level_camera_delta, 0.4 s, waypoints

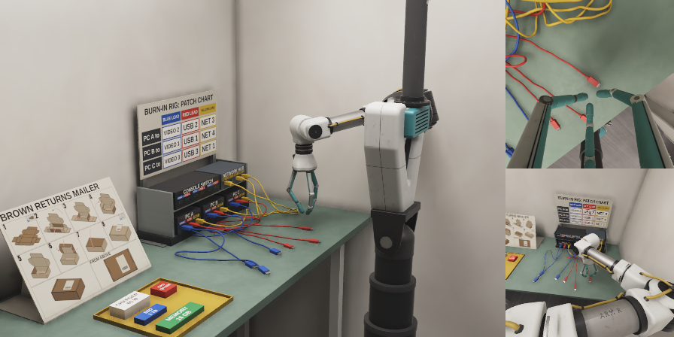R 181 701 2161, 5 100 -2, 97 -5 -22, 19, tips 0 -11 199, 19 11 199, -13 8 200. Base. Camera 781, 0 25 97, 100 0 0

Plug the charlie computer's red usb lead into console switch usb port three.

R502518499500495501499t500500500i500500500m501500500 B500500500
